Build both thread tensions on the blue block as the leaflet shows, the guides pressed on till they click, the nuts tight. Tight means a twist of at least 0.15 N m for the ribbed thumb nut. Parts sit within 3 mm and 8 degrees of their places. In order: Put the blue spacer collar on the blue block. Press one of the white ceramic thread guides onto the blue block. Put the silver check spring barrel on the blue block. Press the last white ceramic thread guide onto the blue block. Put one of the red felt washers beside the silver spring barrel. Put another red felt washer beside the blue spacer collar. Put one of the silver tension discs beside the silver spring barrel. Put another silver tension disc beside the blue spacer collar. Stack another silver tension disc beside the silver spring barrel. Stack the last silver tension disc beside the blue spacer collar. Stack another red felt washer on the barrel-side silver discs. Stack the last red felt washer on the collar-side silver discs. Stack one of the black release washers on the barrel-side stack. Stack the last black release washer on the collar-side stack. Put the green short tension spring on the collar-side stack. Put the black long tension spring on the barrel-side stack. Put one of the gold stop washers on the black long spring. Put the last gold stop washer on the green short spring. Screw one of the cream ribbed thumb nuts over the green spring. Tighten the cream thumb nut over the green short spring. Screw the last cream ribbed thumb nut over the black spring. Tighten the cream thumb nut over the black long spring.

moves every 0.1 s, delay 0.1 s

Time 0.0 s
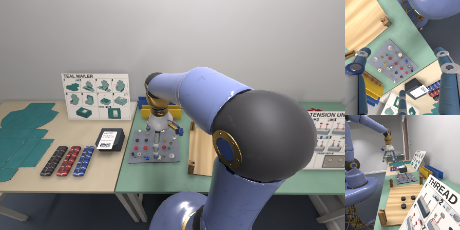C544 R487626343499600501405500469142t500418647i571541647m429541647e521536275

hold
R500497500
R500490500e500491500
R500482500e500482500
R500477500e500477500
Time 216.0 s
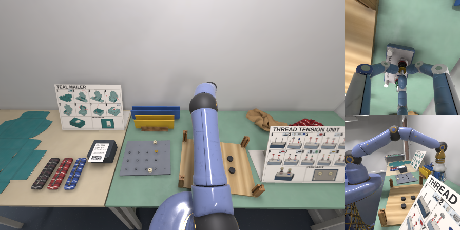C544 R548679418500600500534500594018t500482632i515508632m486508632e524587346

hold
hold
hold
R497488499i501501500m499501500
R491478498
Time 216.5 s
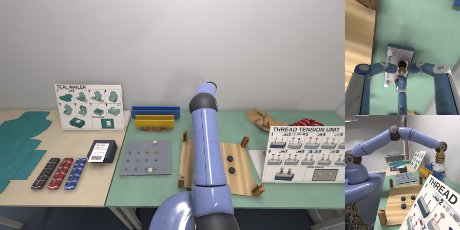C544 R548679418500600500534500594024t500480632i517510632m483510632e524587346

R476474495500499500500
R462479490
R453484486500499500500
R451490483
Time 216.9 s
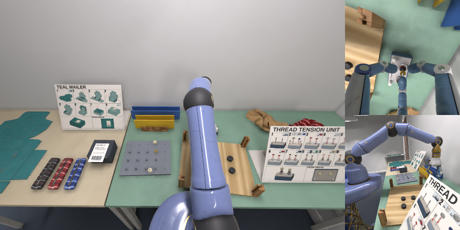C544 R536670415500600500533500594025t500480632i518510632m482510632e519580342

R450495480499499500500
R451498478499499500500
R452501476
R454505474499499500500
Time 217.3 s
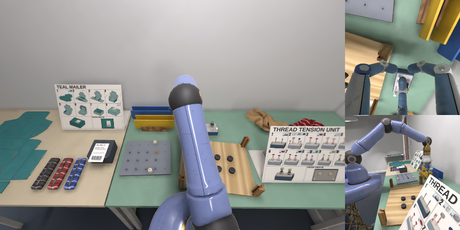C544 R515668406500600500532500595025t500480632i518510632m482510632e507571334

R455508472499498500500
R456510471
R458512469500499501500
R460514468e478494483
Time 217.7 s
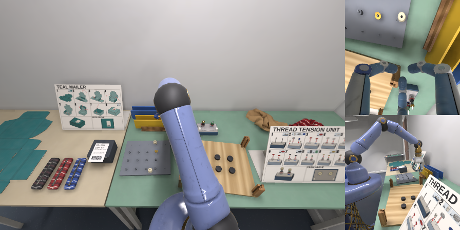C544 R499671396501600500531500595025t500480632i518510632m482510632e498566327

R462517467500499500500
R464519467
R469521468499499500500
R475521471499499500500
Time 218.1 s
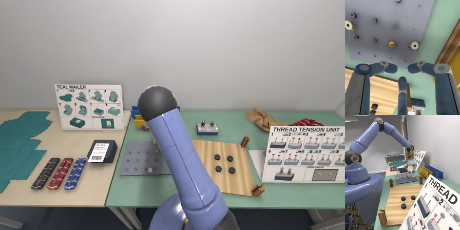C544 R482678383500600501530499596025t500480632i518510632m482510632e489564320

R482518479500499500500
R489514486
R495508493500499501500
hold
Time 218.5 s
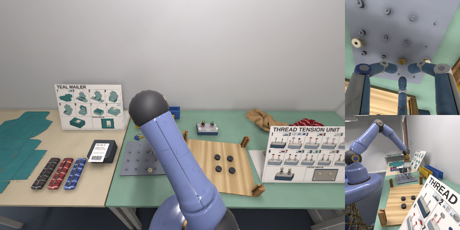C544 R474686373500600500528500596025t500480632i518510632m482510632e484565317

R500500500
hold
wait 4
R500509500
R500517500
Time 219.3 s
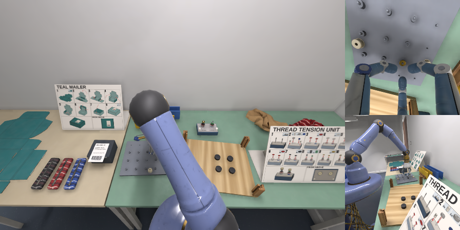C544 R474687373500600500528500596025t500480632i518510632m482510632e484565318

R500518500
R500514500
R500510500
R500507500
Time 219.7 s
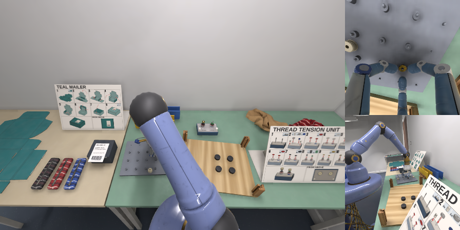C544 R473693373500600500528500596025t500480632i518510632m482510632e483569321

hold
hold
hold
Rt500505500i496498500m504498500
hold
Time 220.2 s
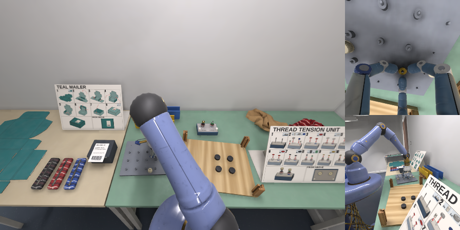C544 R473695373500600500528500596025t500480632i518510632m482510632e483570322

Rt500504500i496498500m504498500
Rt500504500i496497500m504497500
Ri496497500m504497500
Rt500504500i496497500m504497500
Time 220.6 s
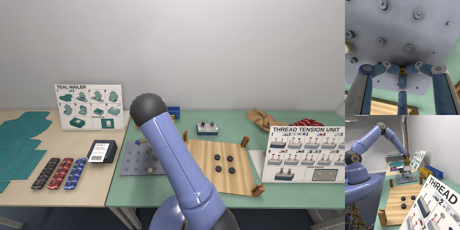C544 R473695373500600500528500596015t500485632i513508632m487508632e483570322

Rt500499500i499500500m501500500
Rt500502498i497498497m504498497
R500501500t500503497i495498496m505497496
Rt500503498
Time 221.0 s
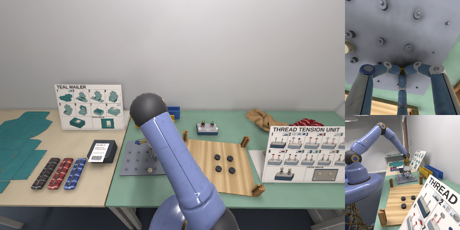C544 R473695373500600500528500596012t500486633i512507633m488507633e483570322

hold
hold
R500496500
R500492500
R501485500
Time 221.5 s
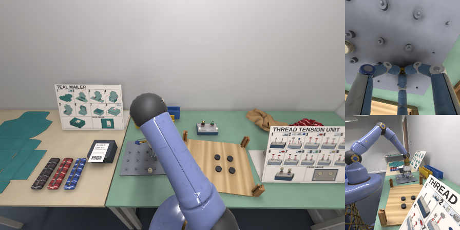C544 R473695373500600500528500596012t500486632i512507633m488507633e483570321

R503479502
R511472506
R521466511
R531466516
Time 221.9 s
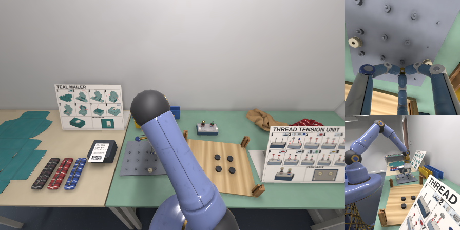C544 R476686374500600500528500596012t500486632i512507633m488507633e485565318

R538470520
R542475522
R545478522
R547481523
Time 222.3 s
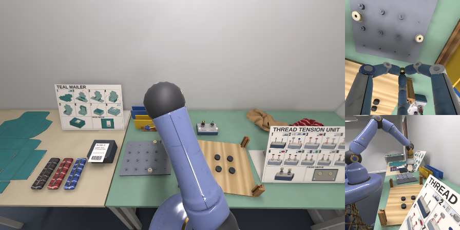C544 R490673381499600500528500596012t500486632i512507633m488507633e494559318

R547484524
R547488525
R548490524
R548492524e518511518
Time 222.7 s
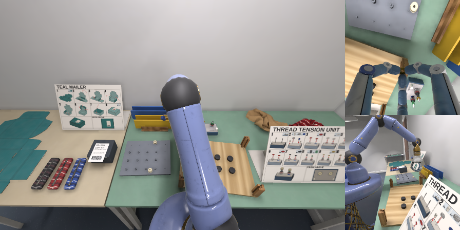C544 R510666391500600500528500596012t500486632i512507633m488507633e504560323

R549494525
R548497525
R549498525500500500500
R549500524
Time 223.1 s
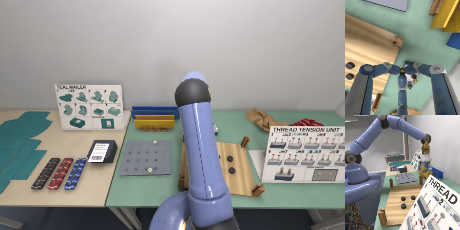C544 R531664402500600500527500596012t500486632i512507633m488507633e513565331

R549503524
R548507524
R544510523
R535512518
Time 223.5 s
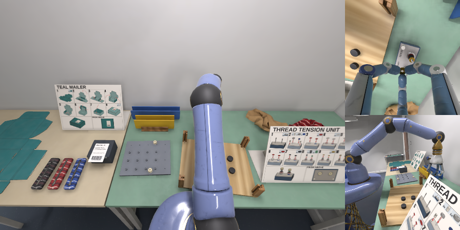C544 R551665412500600499527501596012t500486632i512507633m488507633e525576340

R525513513
R513512507
R505511503
hold
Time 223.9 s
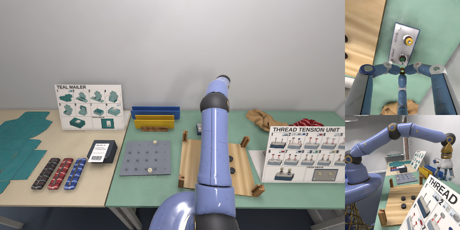C544 R563670417500600499527501596012t500486632i512507633m488507633e534587345

R499502500
hold
hold
hold
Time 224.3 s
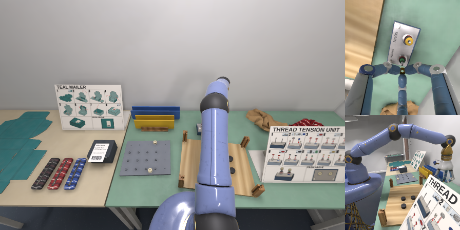C544 R563672418500600500528500596012t500486632i512507633m488507633e534587345

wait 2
R499507499
R498513499
R499513499
R500509500
